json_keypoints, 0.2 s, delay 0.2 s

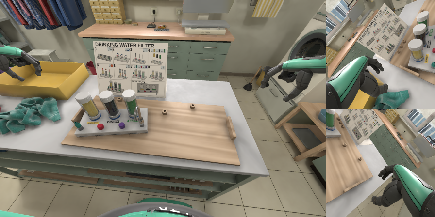R 472 -326 1122, 2 0 -100, 86 51 2, 60, tips 15 9 125, 24 85 125, 7 85 125, -10 40 66, -21 40 59. L 471 606 1116, 0 0 -100, -86 50 0, 40, tips 15 -19 124, 23 -74 125, 7 -74 125, -10 -40 66, -22 -39 60. Base. Head 7 45. Camera 99 10 1392, 67 9 -74, 12 -99 -1
{"right": {"points": [470.3, -326.5, 1241.6, 437.8, -346.3, 1121.0, 506.8, -305.5, 1122.3], "thumb": [15.2, 9.4, 124.5], "index": [24.0, 84.6, 125.0], "middle": [6.7, 84.7, 125.2], "ring": [-9.7, 39.9, 65.8], "little": [-21.1, 39.5, 59.4]}, "left": {"points": [470.9, 606.6, 1235.5, 444.7, 621.5, 1115.6, 496.4, 591.3, 1115.5], "thumb": [15.4, -19.3, 123.7], "index": [23.5, -74.1, 125.1], "middle": [6.5, -74.2, 125.0], "ring": [-10.0, -39.9, 66.2], "little": [-21.7, -38.8, 59.6]}, "base": [0.0, 0.0, 0.000], "head": [0.125, 0.784]}

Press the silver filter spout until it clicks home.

{"done": true}
